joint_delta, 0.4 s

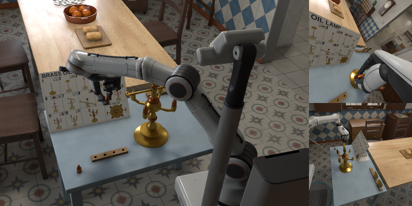R joints -51 37 64 -74 112 57, 559 396 1015, -10 -15 -98, 74 -67 2, 6, tips 22 46 176, 22 84 178, 10 64 89, -15 61 80, -31 59 72. Torso joints 462. Camera -686 578 1975, 75 -24 -62, -27 -96 5

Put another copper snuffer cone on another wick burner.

R574452526502463451494t501508498i501492497m500500500r500500500l501499501
